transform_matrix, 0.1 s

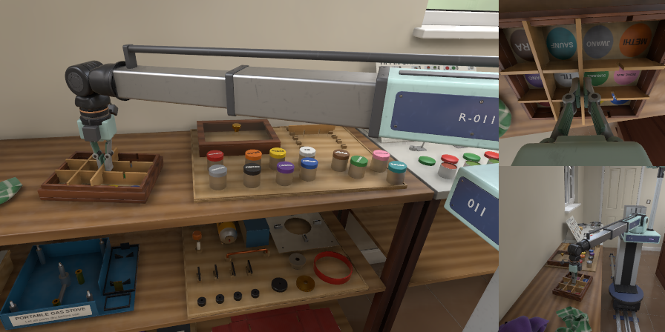R 805 -548 50, 0 -1 -100, -97 24 0, 4. Base. Camera 641 278 487, -23 -84 -49, -97 24 4
matrix: -0.244 -0.970 0.001 0.805 -0.970 0.244 -0.011 -0.548 0.011 -0.004 -1.000 0.050; gripper: 0.004
base: 0.000 0.000 0.000

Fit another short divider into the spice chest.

matrix: -0.243 -0.970 0.001 0.805 -0.970 0.243 -0.005 -0.548 0.005 -0.002 -1.000 0.040; gripper: 0.000
